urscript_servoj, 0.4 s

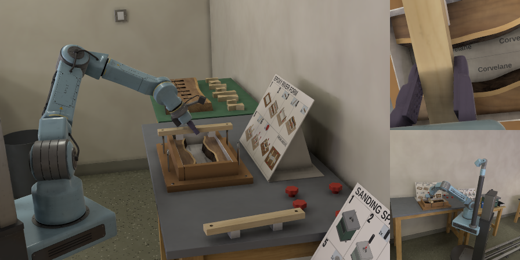R joints -53 56 -68 104 -109 -34 2, 645 38 105, 47 -31 -83, -55 -83 0, 31. Torso joints 501. Base. Camera -559 -1313 693, 63 71 -31, 74 -67 -5
servoj([-0.9216, 0.9703, -1.1794, 1.8219, -1.9045, -0.5917, 0.0427])
rq_move(145)
set_torso([0.501])
set_base([0.000, 0.000, 0.0000])

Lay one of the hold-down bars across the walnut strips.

servoj([-0.9175, 0.9721, -1.1708, 1.8250, -1.8981, -0.5816, 0.0320])
rq_move(255)
